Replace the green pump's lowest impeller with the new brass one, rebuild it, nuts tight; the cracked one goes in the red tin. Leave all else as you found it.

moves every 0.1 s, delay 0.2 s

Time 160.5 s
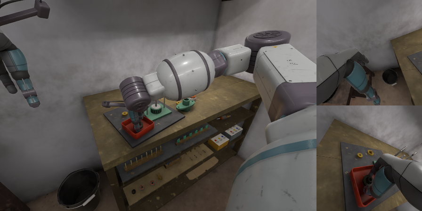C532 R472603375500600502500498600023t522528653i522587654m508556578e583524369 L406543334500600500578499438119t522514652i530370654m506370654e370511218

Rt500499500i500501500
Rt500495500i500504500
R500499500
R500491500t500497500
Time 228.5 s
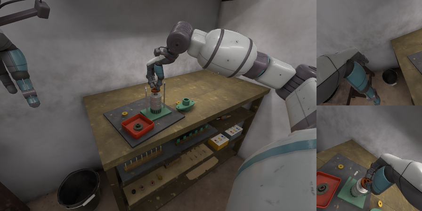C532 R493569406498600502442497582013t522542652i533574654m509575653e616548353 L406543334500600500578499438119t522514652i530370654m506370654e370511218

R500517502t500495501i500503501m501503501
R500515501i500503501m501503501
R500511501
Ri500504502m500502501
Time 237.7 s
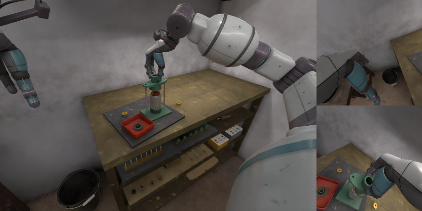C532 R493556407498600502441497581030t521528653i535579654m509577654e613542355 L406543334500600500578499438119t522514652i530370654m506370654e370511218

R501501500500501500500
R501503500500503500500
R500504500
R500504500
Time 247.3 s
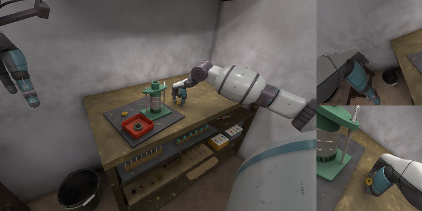C532 R528607433500600500442500582017t521532654i522585655m508554593e629570337 L406543334500600500578499438119t522514652i530370654m506370654e370511218

Rt500504499i501492499m500500499
Rt501509498i502487497m500500496
Rt501515496i503482495
Rt501516496m500500496
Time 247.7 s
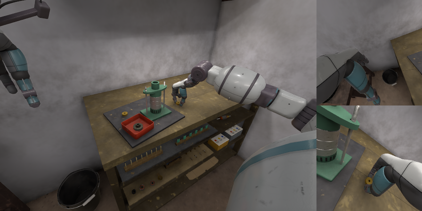C532 R528607433500600500442499582013t521535653i523581655m508554592e629570337 L406543334500600500578499438119t522514652i530370654m506370654e370511218

Rm500500496
Rm500500496
Rt502516496i502485496m500500496
Rm500500496
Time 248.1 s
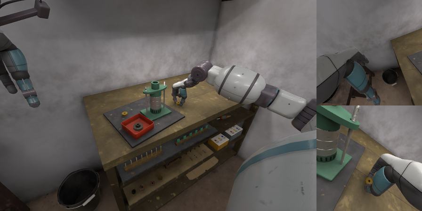C532 R528608433500600500442500582011t521535653i524579655m508554586e629570337 L406543334500600500578499438119t522514652i530370654m506370654e370511218

hold
R501496500t502515496m500500496
R500488500
R500473501t502513496i502486496m500501497
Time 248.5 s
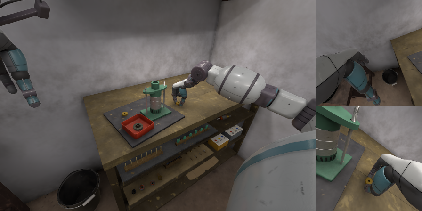C532 R528607433500600500442500582011t521536653i523579655m509555582e629570337 L406543334500600500578499438119t522514652i530370654m506370654e370511218

R499459501t502512497i502487497m500501498
R499450500
R498448499t502514496i502486496
R495448496t501514497e493481512
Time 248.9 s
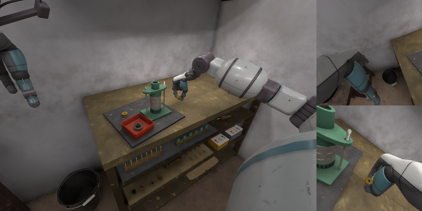C532 R528592433500600500442499582012t522536653i523580655m509556579e627567340 L406543334500600500578499438119t522514652i530370654m506370654e370511218

R490449493t501512497i502487496
R483453488t501511498i502488497
R477456484
R471463479t502514497i502488497
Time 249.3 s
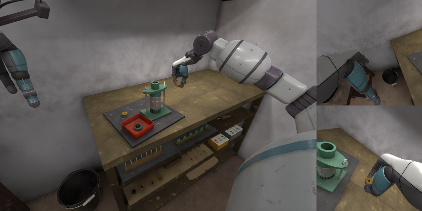C532 R524571430499600500442499582012t522535653i523579655m509556579e624560345 L406543334500600500578499438119t522514652i530370654m506370654e370511218

R466471474t501512497
R462478471t501510497i501490497
R460485470499499500500t501508498i501492498
R459489470t501507498i501493498
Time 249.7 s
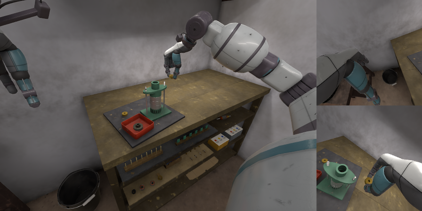C532 R510558420500600500442500582012t522535653i524580655m509556579e618551351 L406543334500600500578499438119t522514652i530370654m506370654e370511218

R458491469t501510498i501491498
R459492470500500500500t502514496i502486496
R462493471t502516496i502485496
R468498476i502484496
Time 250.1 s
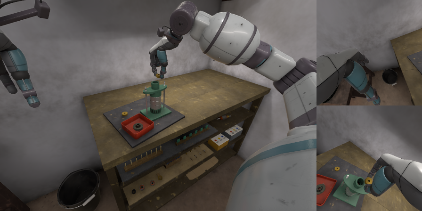C532 R495554408500600500442500581012t522535653i523580655m509556579e613543355 L406543334500600500578499438119t522514652i530370654m506370654e370511218

R476507481t501515496
R486515489
R493519495t501513497i502485496
R498516499t501511498i502488497
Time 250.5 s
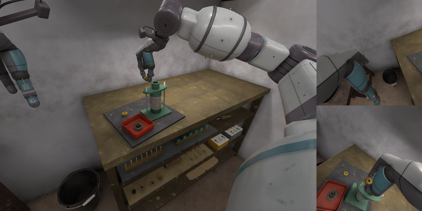C532 R482556399501600500442500581011t522536653i523580655m509555579e607533359 L406543334500600500578499438119t522514652i530370654m506370654e371511218

Rt501509498i502490497
Rt500507499i501492498
Rt501505499i501494499
Ri500495499m500500502
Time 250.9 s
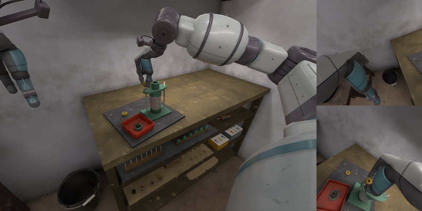C532 R481560398500600500442500581012t522535653i523580655m509556579e607534359 L406543334500600500578499438119t522514652i530370654m506370654e370511218

Rt501505499m500500503
R500500500t500503499i500496499m500499504
R500501499m500499504
R500502499i501497499m500499504
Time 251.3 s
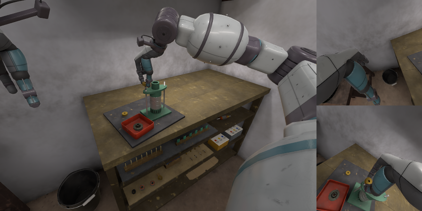C532 R481560398500600500442500581013t522535653i523580655m509555581e607535359 L406543334500600500578499438119t522514652i530370654m506370654e370511218

R500503500t500505499i500496499m500500504
R500504502t500509498i501493498m500500501
R500504501t501513497i502488497m500501498
R500505500t501516496i502484496m500500496
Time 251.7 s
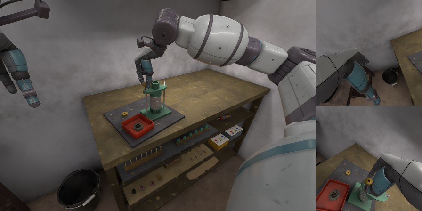C532 R481561398500600500442500581012t522535653i523580655m509554586e607535359 L406543334500600500578499438119t522514652i530370654m506370654e370511218

R500505500
R501505500m500500496
R501505500t501514497i502486496
R500506500t501511498i501489497
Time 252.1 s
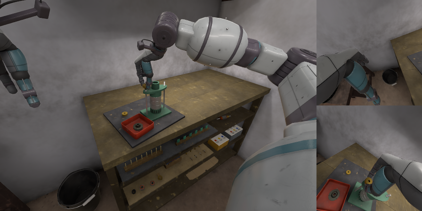C532 R481563399500600500442500581011t522535653i523579655m509554582e608536359 L406543334500600500578499438119t522514652i530370654m506370654e370511218

R500506500t501508499i501492498m500501499
R500505500t501506498i501494498
Rt501505499i501495499m500500501
Rt500504499i500496499m500500503
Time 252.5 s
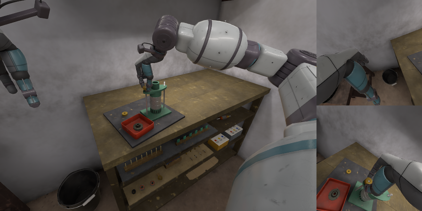C532 R481565398500600500442500581012t522535654i523579655m509555579e608536358 L406543334500600500578499438119t522514652i530370654m506370654e370511218

Rt501507499i501495499m500499504
Rt501510498i501491498m500500502
R500501500t501508498i501493498
Rt500502500i500498500m500500499
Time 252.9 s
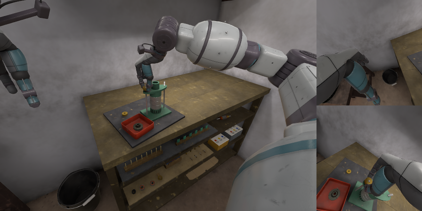C532 R481566398500600500442500581012t522535653i523580655m509555582e608537358 L406543334500600500578499438119t522514652i530370654m506370654e370511218

Rt500499500i500501500m500500499
Rt500498500m500500499
Ri500501500
Rt500498500i500501500
Rt500497500i499504500
Rt500494500i499508500m500500503
Rt500494500m500498505
Rt500496500m500497506
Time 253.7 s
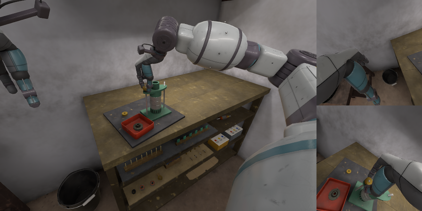C532 R481566398500600500442500581017t522532653i523582655m509555581e608537358 L406543334500600500578499438119t522514652i530370654m506370654e370511218

Rt500499500i500502499m500500507
Rm500501506
Rm500502505
hold
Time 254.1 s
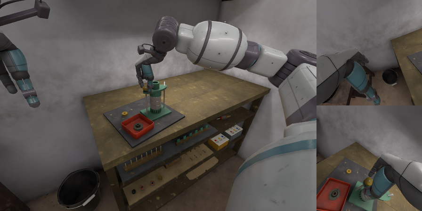C532 R481566398500600500442500581024t521526653i522589655m509553588e608537358 L406543334500600500578499438119t522514652i530370654m506370654e370511218

hold
hold
R500500498
R498500488
R501500482
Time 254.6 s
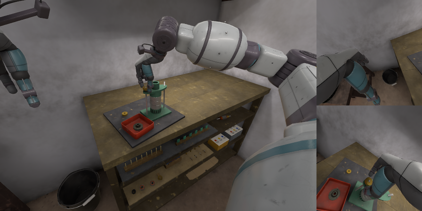C532 R481566398500600500442500581026t521526653i522590654m509554593e608537358 L406543334500600500578499438119t522514652i530370654m506370654e370511218

R514500496
R523500516i500499500
R511501528i500494500
R489500526
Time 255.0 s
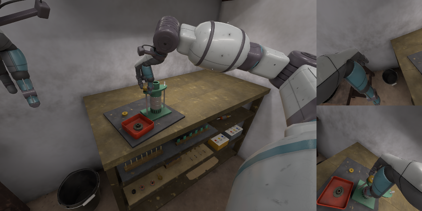C532 R484566396500600500442500581028t522526653i522595655m509555593e612541357 L406543334501600500578499438119t522514652i530370654m506370654e371511218

R471500505i500499500
R469500484
R489500471
R512499475t503506499
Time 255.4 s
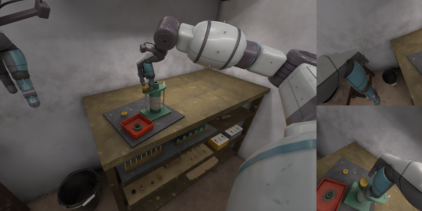C532 R481566402500600499442501581027t519524654i522589655m509555593e607535359 L406543334500600500578500438119t522514652i530370654m506370654e370510218

R530500495
R531500516
R511502528
R487501525t500499500i500495499
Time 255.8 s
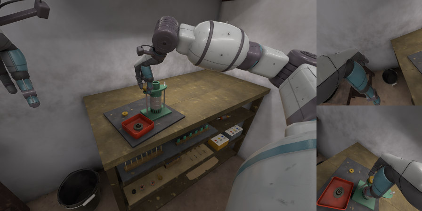C532 R483566395500600501442499581027t522527653i522594655m509555593e610539358 L406543334501600500578499438119t522514652i530370654m506370654e371511218

R470500505i500499500
R470500484e481479511
R490500472
R512501475t503507500
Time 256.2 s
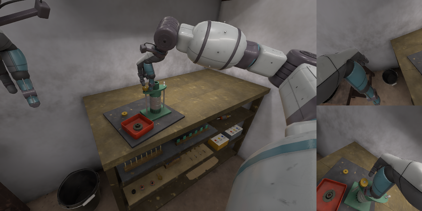C532 R481566402500600499442501581028t519524653i522589654m509555593e607535359 L406543334500600500578499438119t522514652i530370654m506370654e370511218

R529499495t501502500
R530500516t500501500
R511501528
R487501525i500495499
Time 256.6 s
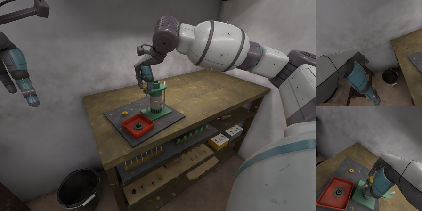C532 R484565396500600501442499581028t522527653i522596655m509555593e612541356 L406543334501600500578499438119t522514652i530370654m506370654e371510218

R470500505i500499500
R470500484
R489500472
R512500475t503506500
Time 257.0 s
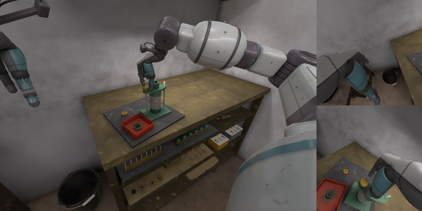C532 R481566402500600499442501581028t519524653i522589654m509555593e607535359 L406543334500600500578499438119t522514652i530370654m506370654e370510218

R529500495
R530500516
R511501528
R488501525t500499500i500495499
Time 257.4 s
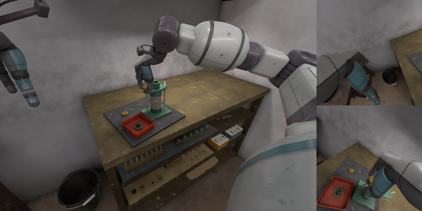C532 R484566396500600501442499581028t522527653i522595655m509555593e611541356 L406543334501600500578499438119t522514652i530370654m506370654e371510218

R470500505i500499500
R470500484
R489499471t503503500
R512500475t503507500
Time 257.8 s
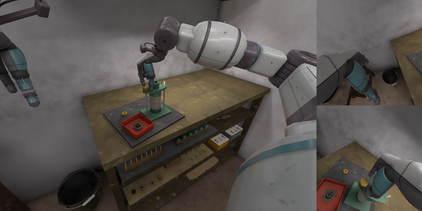C532 R479566401500600499442501581031t518520654i522589655m509555593e605533360 L406543334500600500578499438119t522514652i530370654m506370654e371510218

R529500495t501502500
R531500516t500501500
R511501528
R488501525i500495499
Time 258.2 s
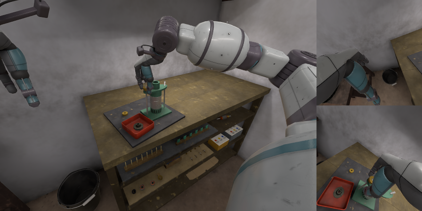C532 R484566396500600501442499581028t522527653i522595655m509555593e612541356 L406543334501600500578499438119t522514652i530370654m506370654e371510218

R470500505i500499500
R469500484e482477511
R489499472
R512500475t504507499
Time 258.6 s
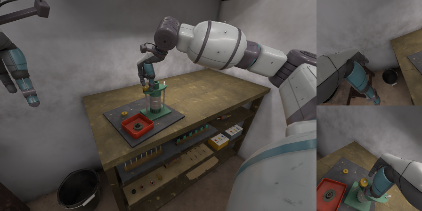C532 R479566401500600499442501581031t517521654i522589655m509555593e606533360 L406543334500600500578499438119t522514652i530370654m506370654e371510218

R529500495t501502500
R530501516
R511501528t499499500
R488501525i500495499
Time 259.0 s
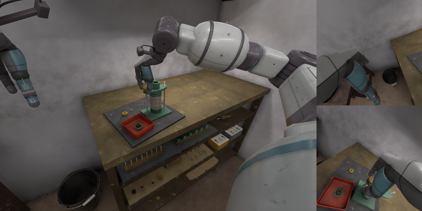C532 R484566396500600501442499581028t522527653i522595656m509555593e612541356 L406543334501600500578499438119t522514652i530370654m506370654e370511218

R471500505i500499500
R470500484
R489499471
R512499475t504507500
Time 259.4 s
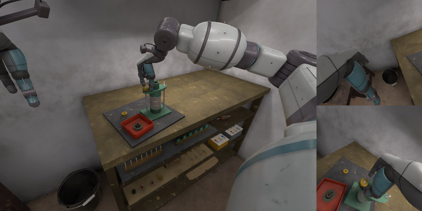C532 R479566401500600499442501581031t517521653i522589655m509555593e606533360 L406543334500600500578499438119t522514652i530370654m506370654e371510218

R529500495
R530500516t501501500
R511501528
R488501525i500495499
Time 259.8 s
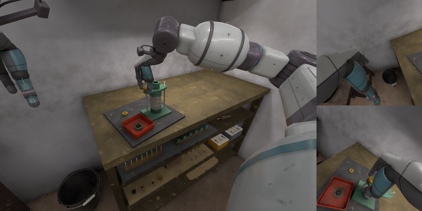C532 R484566396500600501442499581028t522527653i522595656m509555593e612541356 L406543334501600500578499438119t522514652i530370654m506370654e370511218

R470501505i500499499
R470500486
R491499484i500501500
R511499493t503507499
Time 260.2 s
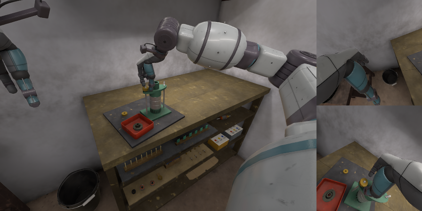C532 R479566401500600499442501581031t518520654i522589654m509555593e606533360 L406543334500600500578499438119t522514652i530370654m506370654e371510218

R514500499t501503500
Rt500501500
hold
R499501499t500499500
